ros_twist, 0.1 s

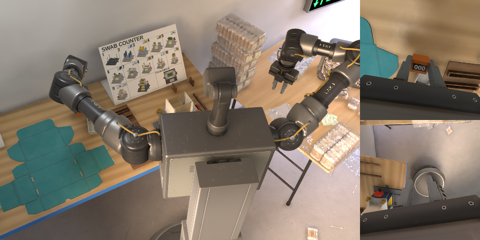R 410 -370 312, 0 0 -100, -70 -71 0, 29. L 584 503 68, 0 0 -100, 28 -96 0, 35. Base. Camera -742 285 1557, 63 -13 -77, -14 -99 5

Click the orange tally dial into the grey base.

right_twist: {linear: {x: 0.000, y: 0.000, z: 0.000}, angular: {x: 0.00, y: 0.00, z: 0.00}}
right_gripper: {position: 0.029}
left_twist: {linear: {x: -0.114, y: -0.225, z: 0.088}, angular: {x: 0.00, y: 0.01, z: -1.71}}
left_gripper: {position: 0.001}
cmd_vel: {linear: {x: 0.000, y: 0.000}, angular: {z: 0.00}}
